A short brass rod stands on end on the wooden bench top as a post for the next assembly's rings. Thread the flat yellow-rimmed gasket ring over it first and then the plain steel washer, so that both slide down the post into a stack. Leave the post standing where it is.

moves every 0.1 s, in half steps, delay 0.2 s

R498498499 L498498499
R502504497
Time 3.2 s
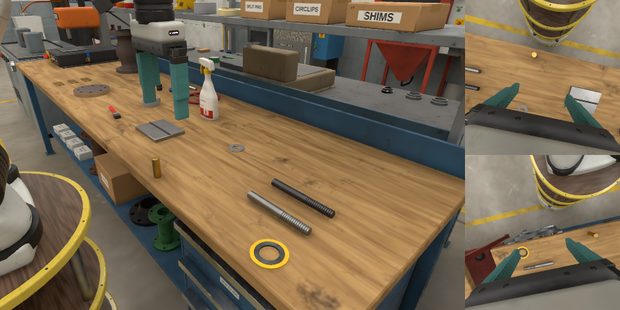C528 R469550390500600500435500576110e389476353 L449568488500600500435500576110e367487456

R511514495
R526530491500502500500
R543546486
R556560482500504500500 L497500501
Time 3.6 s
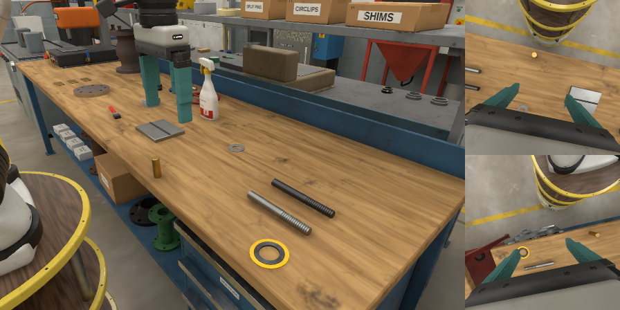C528 R474555389499600500435500576110e392476355 L449567488500600500435500576110e368487456

R562566479
R566568477499504497500
R566570477499504497500
R566570477501504498500
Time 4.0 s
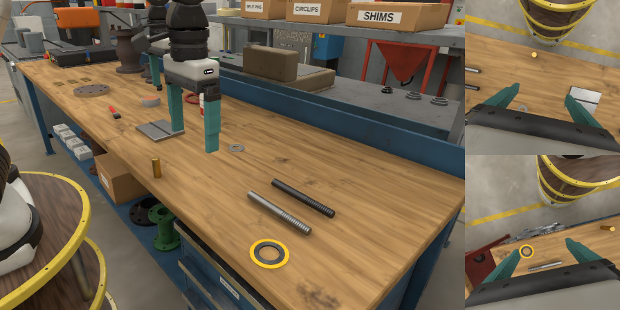C528 R486568385499600500437500578110e405478360 L449568488500600500435500576110e367487456

R568570478501504498500
R568570478499504497500
R566570477499504497500
R566568477
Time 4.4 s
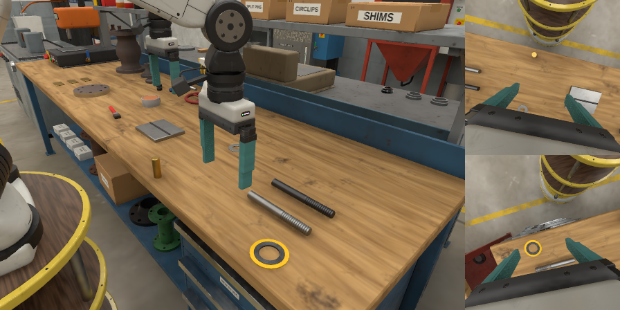C528 R502584381499600500440500580110e421483364 L449568488500600500435500576110e367487456

R567568480499504497500
R564572481
R560576480501504498500
R546576485
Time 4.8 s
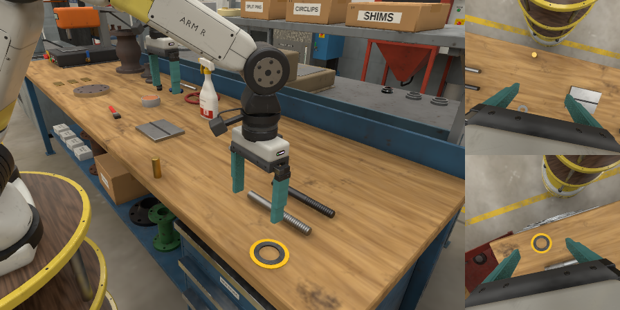C528 R516600376499600500442500581110e438492367 L449568488500600500435500576110e367487456

R527578492
R511564498 L496498499
R501544498
R497522501
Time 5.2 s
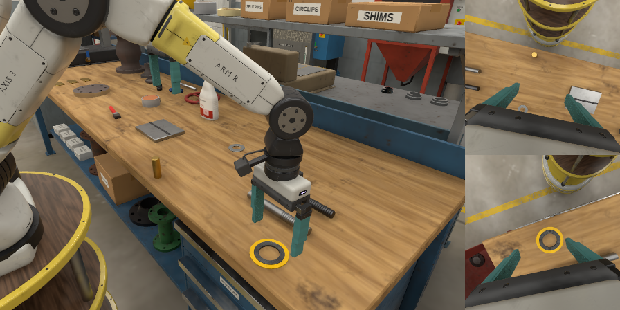C528 R524617374499600500443499582110e449501368 L449568488500600500435500576110e367486456

R497506501
R497498501
hold
hold
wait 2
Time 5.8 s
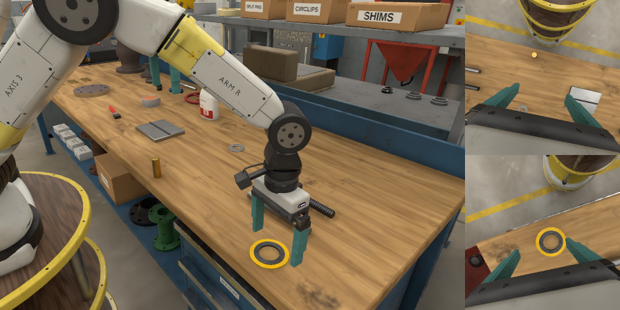C528 R524619374500600500443500582110e450502368 L449568488500600500435500576110e367486456

R496496499
R494496501
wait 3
R496508507
R492520516
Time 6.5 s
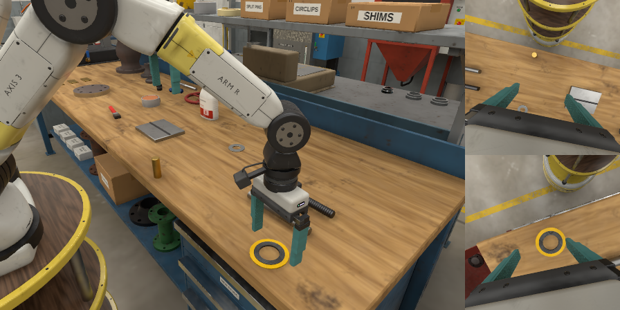C528 R524619374500600500443500582110e450502368 L449568488500600500435500576110e367486456

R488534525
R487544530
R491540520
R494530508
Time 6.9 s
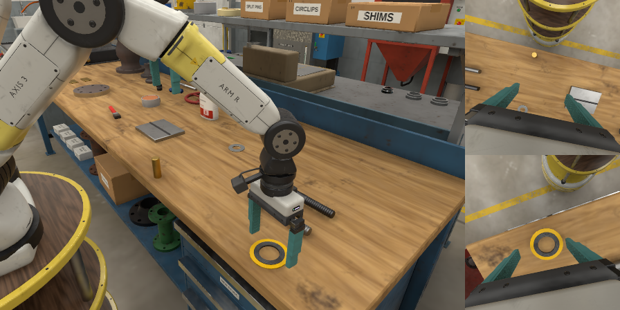C528 R522628379500600500443500582110e452504370 L449568488500600500435500576110e367486456

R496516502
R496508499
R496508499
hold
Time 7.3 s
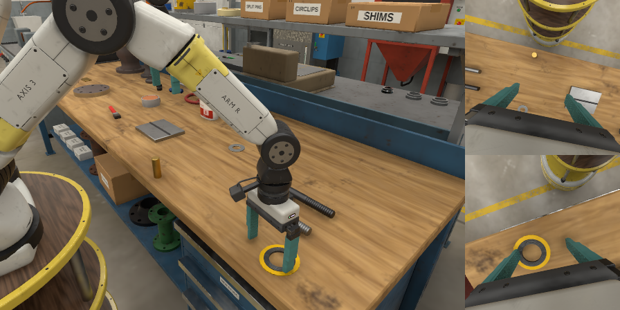C528 R522631380501600500443500582110e454506372 L449568488500600500435500576110e367486456

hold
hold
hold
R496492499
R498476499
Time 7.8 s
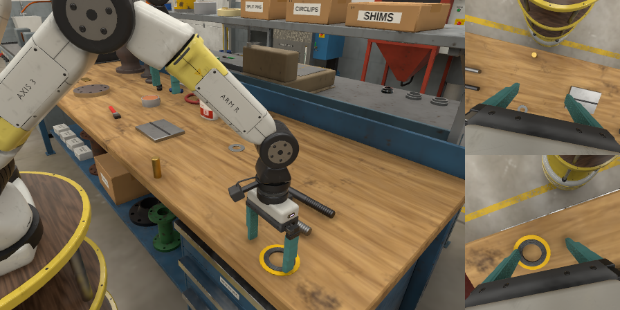C528 R522631380501600499443501582110e454506372 L449568488500600500435500576110e367487456

R508454491502502501500
R517444482
R522462479
R521486480
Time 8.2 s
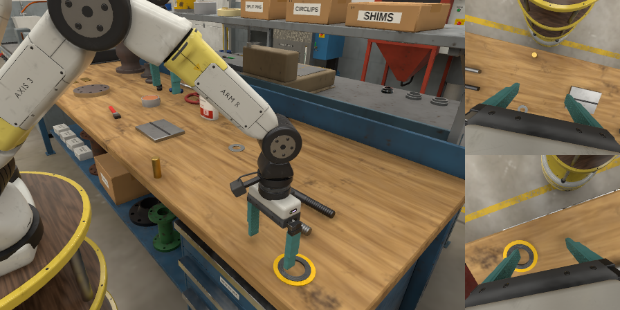C528 R523624378500600500443500582110e452504370 L449568488500600500435500576110e367486456

R511498488
hold
hold
hold
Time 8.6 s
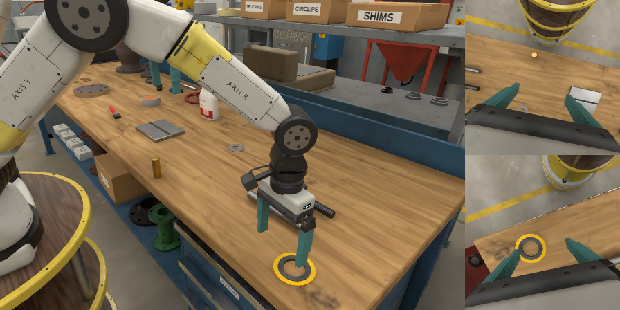C528 R527622375500600500443500582110e453505369 L449568488500600500435500576110e367486456

hold
R506504492
R516514484
R527526475
R531534473
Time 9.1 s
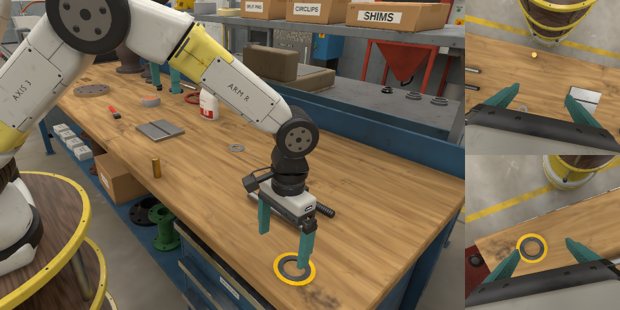C528 R530624373500600500443500582110e455507368 L449568488500600500435500576110e367486456

R522532479
R508526491
R501516498
R498508499
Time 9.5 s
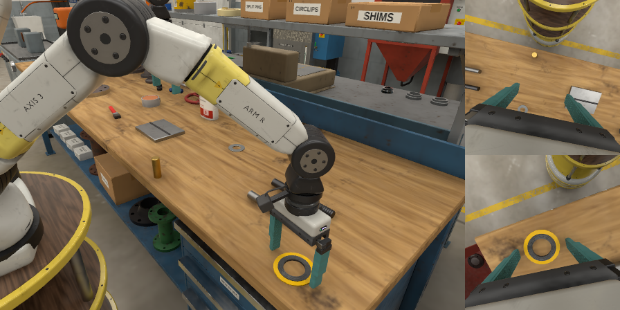C528 R534630369500600500443500582110e460514367 L449568488500600500435500576110e367486456

R497504501
hold
R497500501
hold
hold
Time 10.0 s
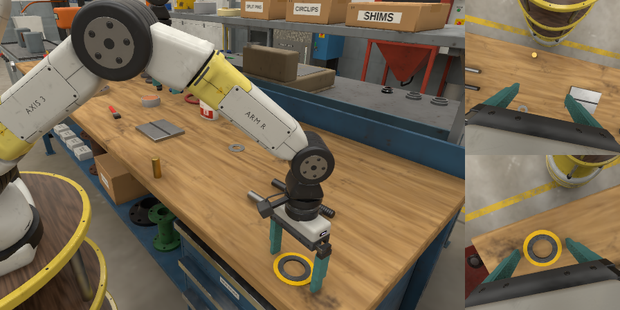C528 R534632369500600500443500582110e461514367 L449568488500600500435500576110e367486456

R497500501500500500460
R497500501500498500460
R497500501500498500460
R497500501500500500460
R497500498498502499460
R496500499498500499490
R497500501500500500490
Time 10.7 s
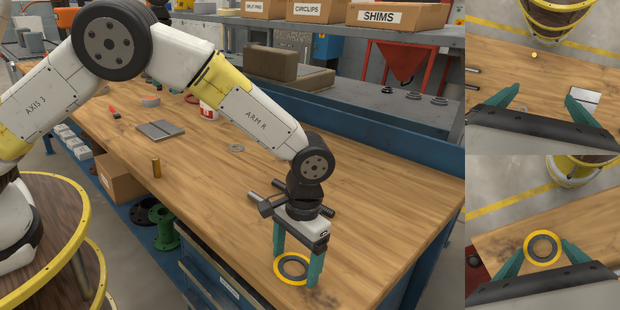C528 R534632369500600500443500582089e461514367 L449568488500600500435500576110e367486456

R497500501500500500490
hold
hold
hold
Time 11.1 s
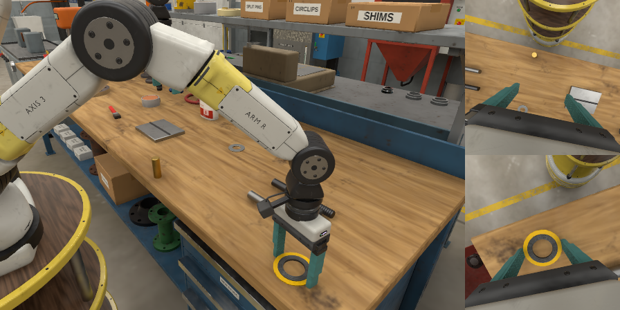C528 R534632369500600500443500582089e461514367 L449568488500600500435500576110e367486456

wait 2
R496488499
R496472499
R495446504
R493424507
R480418518
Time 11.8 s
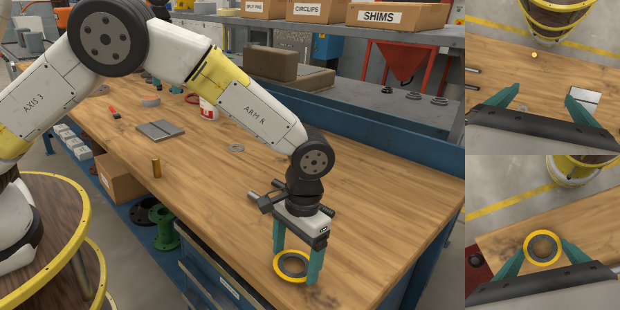C528 R534626369500600500443500582089e458511367 L449568488500600500435500576110e367486456

R467422531500498500500
R452438545
R440456556500498500500
R432474565
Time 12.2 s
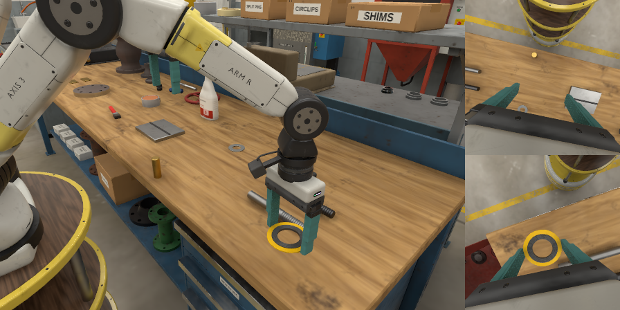C528 R527610376500600500442500582089e449501368 L449568488500600500435500576110e367486456

R428488570499498502500
R426494573499496502500
R426496573
R426498573502498501500
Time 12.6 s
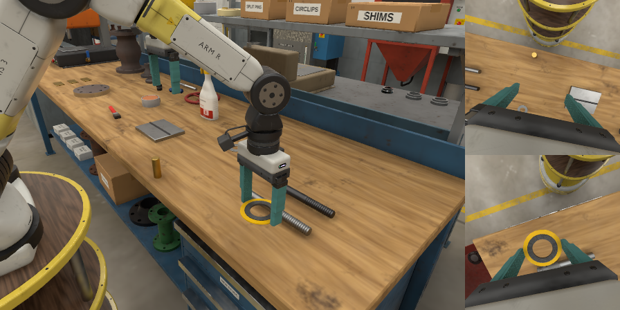C528 R512607391500600499441501581089e438493373 L449568488500600500435500576110e367487456

R427498572
R427498572500498500500
R426498573500496500500
R425496572
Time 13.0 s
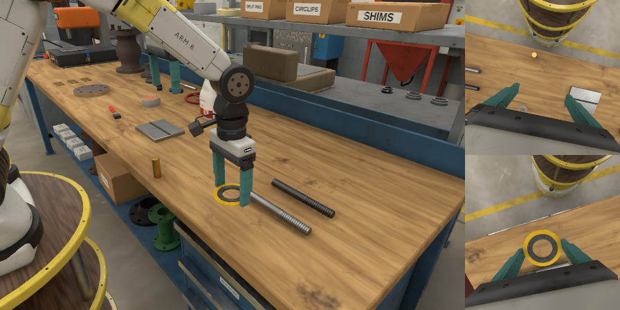C528 R497607406500600500440501580089e430488377 L449568488500600500435500576110e367487456

R426496570502498501500
R427498572502498501500
R427498572500496500500
R426498573
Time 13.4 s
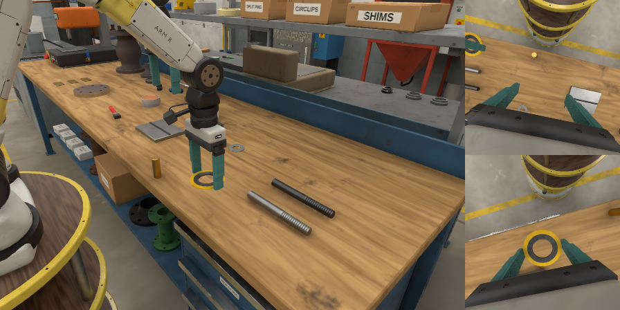C528 R481607422500600500438500579089e424485380 L449568488500600500435500576110e367487456

R426498573500498500500
R426498570502498501500
R427498569502496501500
R433498566
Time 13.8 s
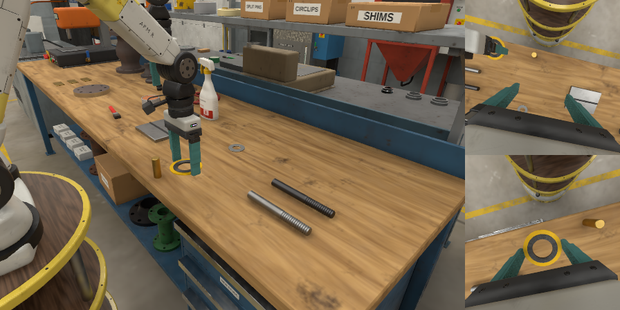C528 R465607438500600500437501577089e419484386 L449568488500600500435500576110e367487456

R441500559
R456498543500498500500
R470498526
R485498512
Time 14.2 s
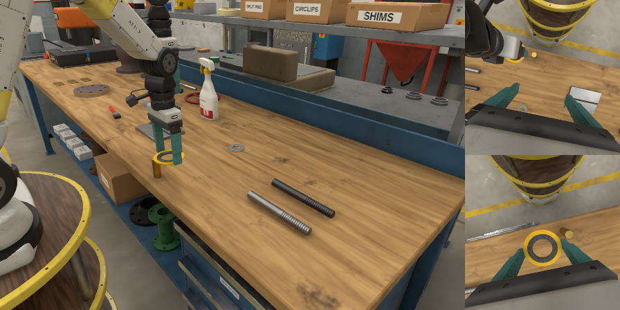C528 R452607451500600499435501576089e416484392 L449568489500600500435500576110e367487456

hold
hold
hold
hold
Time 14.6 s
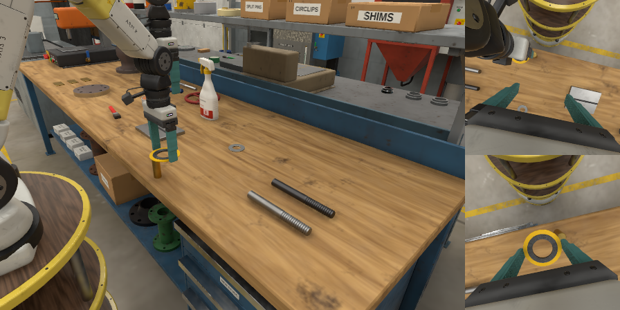C528 R451607453500600500435500576089e416484392 L449568488500600500435500576110e367486456

hold
hold
R499500497
hold
R499498497
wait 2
L491498506
L484498516
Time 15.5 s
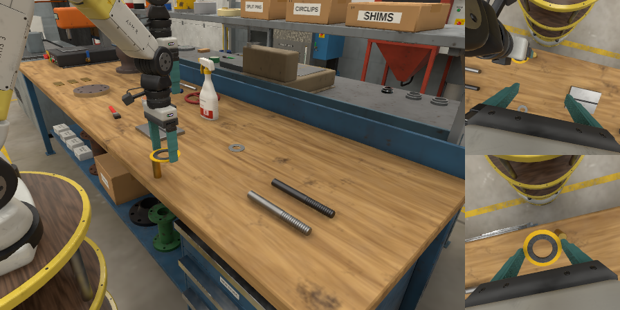C528 R451607452500600500435500576089e416484392 L449568488500600500435500576110e367486456

L471500531
R497500501 L459500542
R490502508 L452498550
R479504517 L451498554
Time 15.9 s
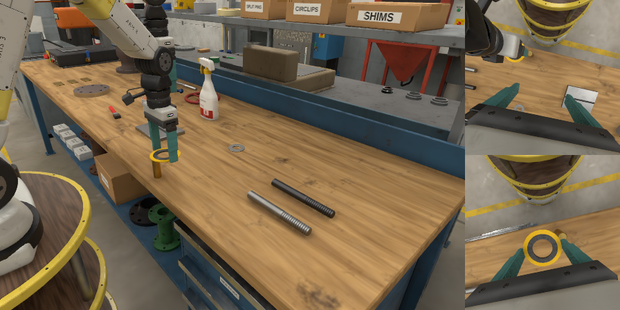C528 R451607452500600500435500576089e416484392 L443568495500600500435500576110e364486458

R463510530 L452498552
R451516540 L459498547
R459522532 L469498535
R475526519 L479500520
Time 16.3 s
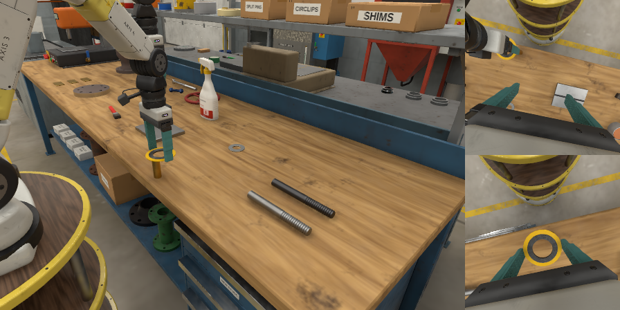C528 R444610459500600499435501576089e415485397 L433568506500600500435500576110e359485460

R488526507502500501500 L490498508
R497526501
R498534499
R498544499
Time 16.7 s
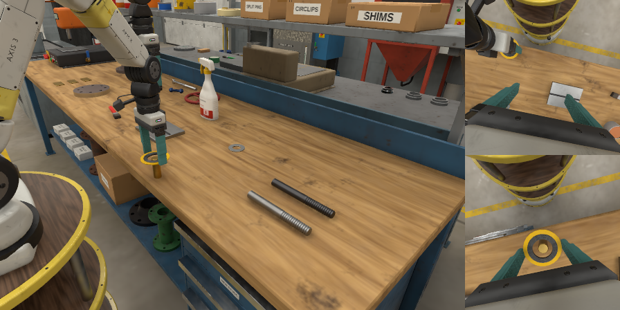C528 R441616462500600500435500576089e416487402 L431567509500600500435500576110e358485461

R499548497
R499548497
R499540497
R498528499
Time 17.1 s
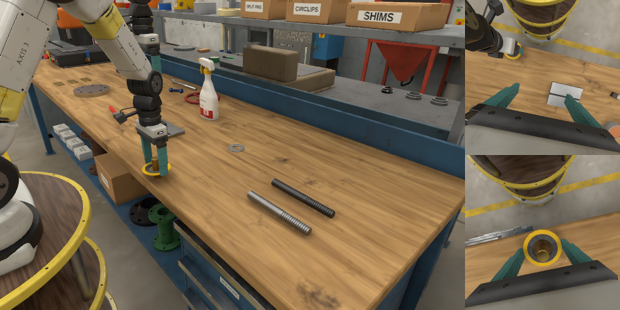C528 R440626461500600500435500576089e419491408 L431568509500600500435500576110e358485461

R498518499
R498510499
hold
hold
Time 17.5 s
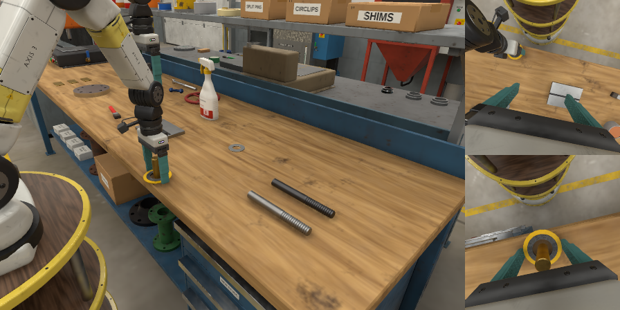C528 R440631462500600500435500576089e420494411 L431568509500600500435500576110e358485461

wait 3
L498498496
hold
L497498498
hold
hold
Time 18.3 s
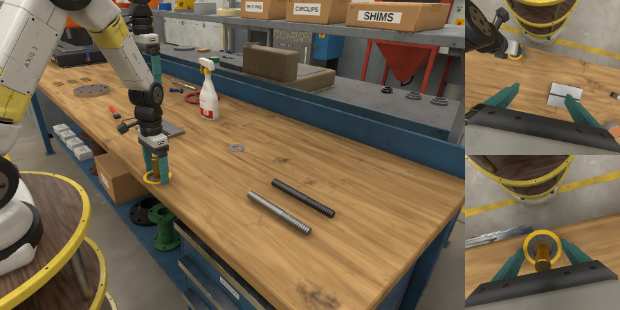C528 R440631462500600500435500576089e420494411 L430567509500600500435500576110e358485461

R499500497500500500513
hold
hold
hold
hold
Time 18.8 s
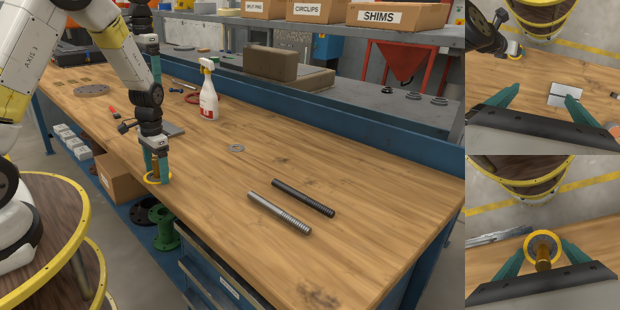C528 R440632461500600500435500576098e420494411 L430567509500600500435500576110e358485461

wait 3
R498486499
R500468500
R500446500
R502428501500500500497
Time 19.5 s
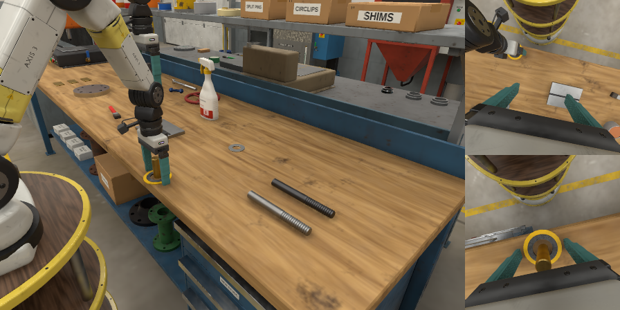C528 R440628462500600500435500576102e419492409 L430567509500600500435500576110e358485461

R513420509501500498500
R527422521501498498500
R547440537502498497500
R564462551503498495500
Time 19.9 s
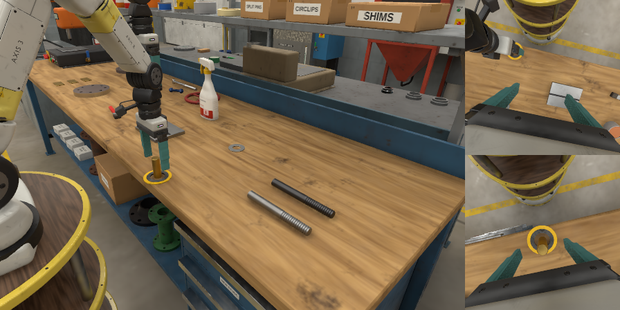C528 R443614463501600501435500576102e416487402 L430567509500600500435500576110e358485461

R573484559506496495492
R577498564506496495488
R580506564506496495500
R580508564507496493500
